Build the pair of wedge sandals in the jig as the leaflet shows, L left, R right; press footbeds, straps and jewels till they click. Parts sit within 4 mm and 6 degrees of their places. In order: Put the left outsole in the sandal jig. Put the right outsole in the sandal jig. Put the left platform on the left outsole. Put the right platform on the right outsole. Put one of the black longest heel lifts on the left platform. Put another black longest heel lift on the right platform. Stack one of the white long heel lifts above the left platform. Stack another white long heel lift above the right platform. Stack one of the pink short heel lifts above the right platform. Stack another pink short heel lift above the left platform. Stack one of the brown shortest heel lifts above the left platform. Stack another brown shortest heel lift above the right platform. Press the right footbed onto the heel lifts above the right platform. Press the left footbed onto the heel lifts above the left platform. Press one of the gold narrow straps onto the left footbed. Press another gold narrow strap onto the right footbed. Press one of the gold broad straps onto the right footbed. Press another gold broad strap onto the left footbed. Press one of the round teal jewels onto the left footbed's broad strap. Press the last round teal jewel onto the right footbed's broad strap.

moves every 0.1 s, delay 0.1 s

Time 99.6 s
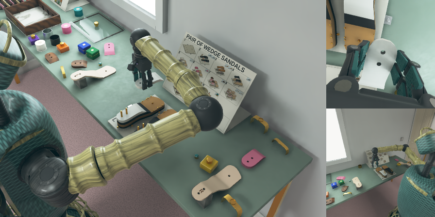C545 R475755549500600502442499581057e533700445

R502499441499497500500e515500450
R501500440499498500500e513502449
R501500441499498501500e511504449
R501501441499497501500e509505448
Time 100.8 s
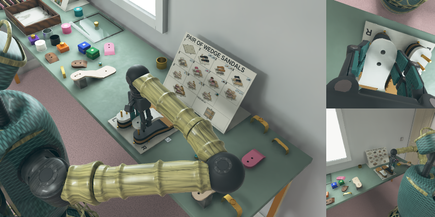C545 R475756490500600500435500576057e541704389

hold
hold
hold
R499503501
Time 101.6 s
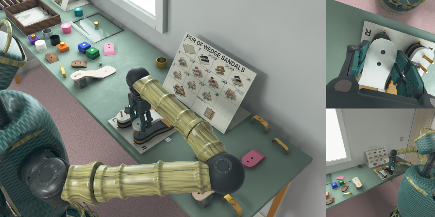C545 R475759491500600501436499577057e542705389

R500510500e501508500
R500514500e501510502
R500518500e501509502
R499517500e501509502
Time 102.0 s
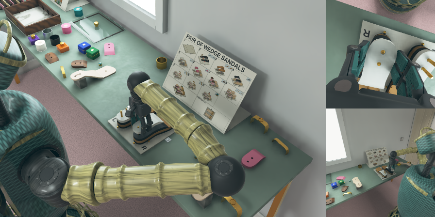C545 R475764491499600501436499577057e542708389

R499514500
R500511501
R500508501
hold
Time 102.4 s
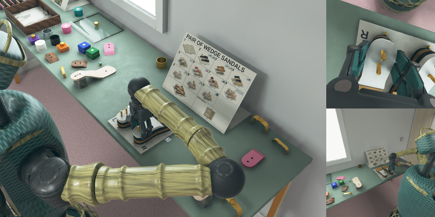C545 R475770491499600501436499577057e543711390

R500502500
hold
hold
hold
R499500500500500500514
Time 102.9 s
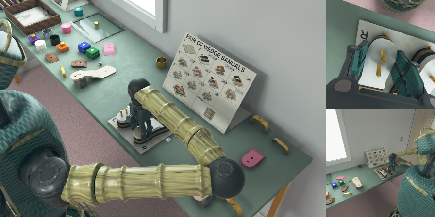C545 R475771491499600501436499577057e543711390

hold
R500500501
hold
R500496500
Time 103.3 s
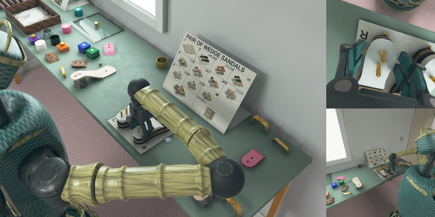C545 R475771491499600501436499577071e543711390

R499488500
R504478499e497491497
R512468497e497490488
R525468493e496492477
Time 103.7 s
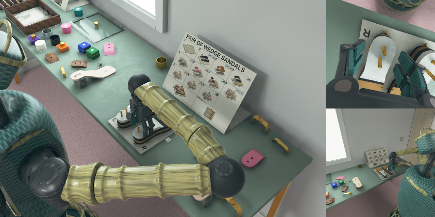C545 R477764490499600501436499577071e542709389

R541475489e496499464
R552486486e495507460
R557494486e495511461
R558499486499500499503e495512465
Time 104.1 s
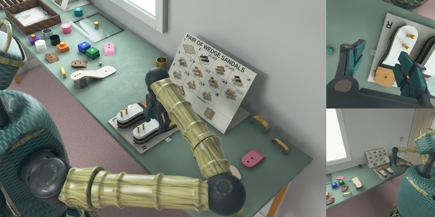C545 R499755484499600501436498577071e540710371

R557500485e494510470
R557501485e494510472
R557501485e494508475
R557501485e495509479
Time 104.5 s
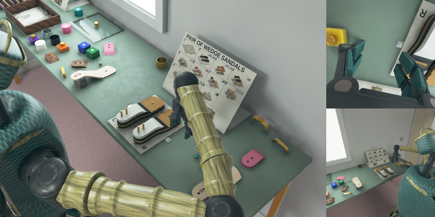C545 R521755478499600501436499577074e537713361

R557500486
R557500486
R558500486
R557500486500500499503e497504491
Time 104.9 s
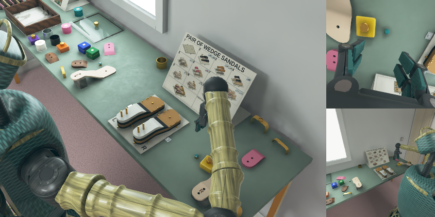C545 R549755470499600500436499577074e535716352

R557500486e499505496
R555503487e500504499
R551505489500500498500e501502502
R545511490e501503502
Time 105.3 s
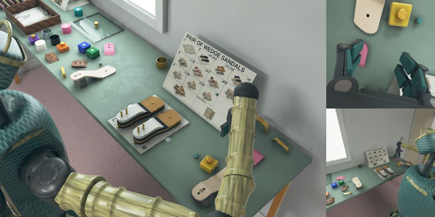C545 R570756465499600501436499577077e534717351

R537519491e501505501
R528526493e501506501
R519529497e501507501
R509526499e501507501
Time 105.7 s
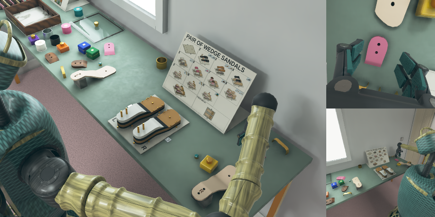C545 R586766460500600501436499577077e535720351

R503520500e500505499
R500511500e500504499
R499504501
hold
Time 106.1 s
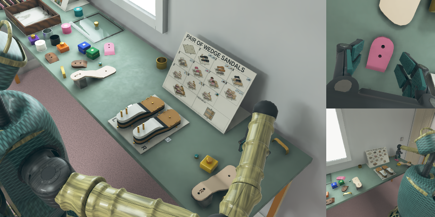C545 R587772460500600501436500576077e535722351

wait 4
R499499500
hold
R499499501
R499499501
hold
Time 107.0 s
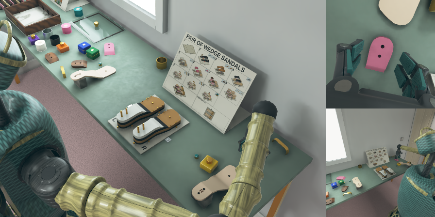C545 R587772460500600501436500576077e535722351

R499500500
R499505501
R500510501
R500514501
R500516502
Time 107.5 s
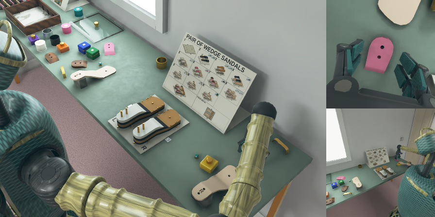C545 R587774461500600500436500576077e535722351

R500513501500499500500
R500510500
R499508500
R499506501
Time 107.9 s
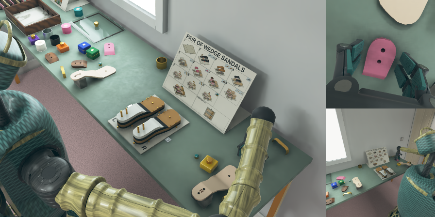C545 R587781461500600500435500576077e535724351

R500503501
hold
R499500500
R499499500500500500488
R499499500
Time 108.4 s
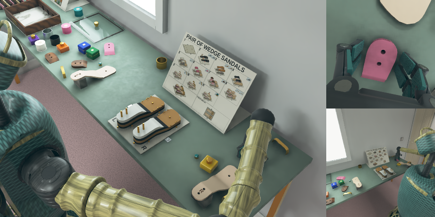C545 R587782461500600501435500576077e535724352

hold
hold
R500499500499500500481
hold
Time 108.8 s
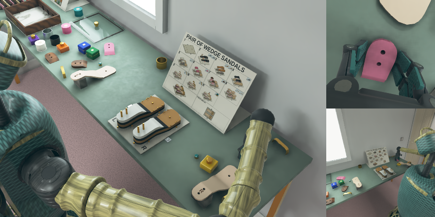C545 R587782461500600501435500576065e535724351

R499500501
hold
hold
hold
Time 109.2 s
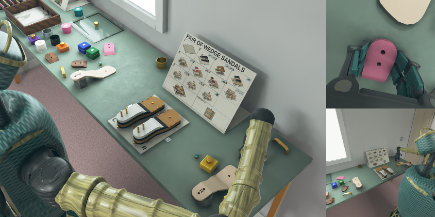C545 R587782461500600500435500576057e535724352

R499492500
R499481500
R494467502e500494501
R487458504e499493499
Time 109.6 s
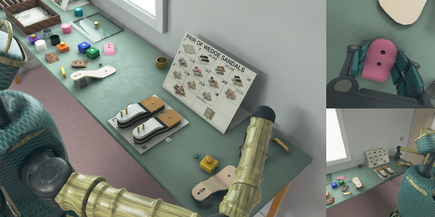C545 R587777461500600500435500576057e535723352

R472458507e499492499
R458462510500500500500
R449471513
R444480513
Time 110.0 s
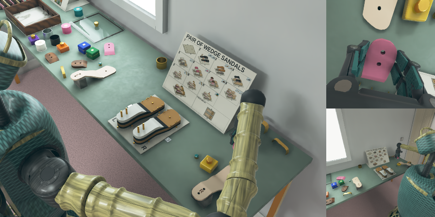C545 R570759465501600500435501576057e535718351

R442488514e500495501
R441492515e502498505
R440496515e503497509
R439499515e503494510
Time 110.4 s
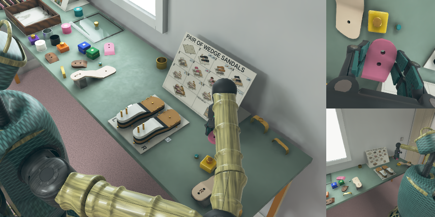C545 R545755472501600500435501576057e535716353

R439500515e504494513
R440500516e505493518
R440500517e506492524
R439500516e507493526
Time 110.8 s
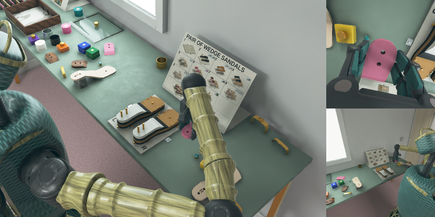C545 R519755479501600500435501576057e537713361

R439500515e507492529
R439501515e506488533
R441501515e505487537
R445500514e504488538
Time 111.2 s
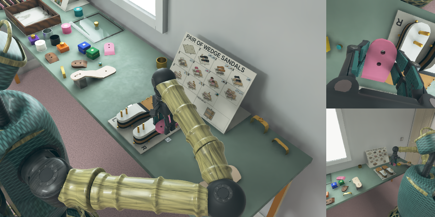C545 R493755485501600500435501576057e540708375

R453500512e503489535
R463501510e502492529
R475502507e501496521
R485504504
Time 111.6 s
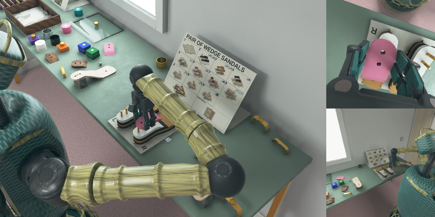C545 R478755490501600500435500576057e541704386

R493503502
R497501501
hold
hold
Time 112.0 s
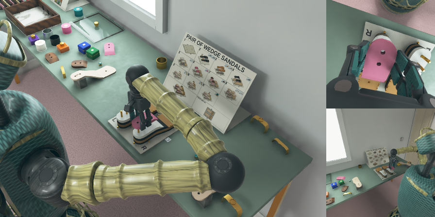C545 R475756490500600500435500576057e541704390

hold
hold
hold
R500500501
R501500500500501500500
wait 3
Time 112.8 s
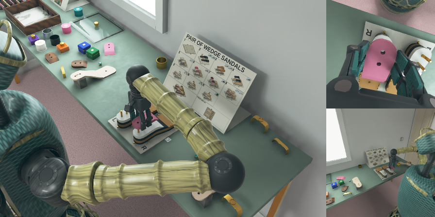C545 R475756490500600500436500577057e541704389

R499503501
R498506502
R499508501
R500508500
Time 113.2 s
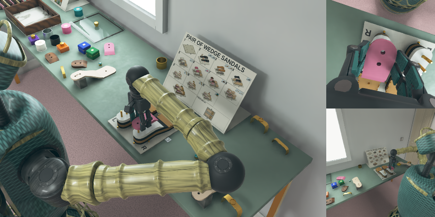C545 R475758491500600500436500577057e541704390

R500509500
R499511500
R499514501e502508501
R500514501e502510501
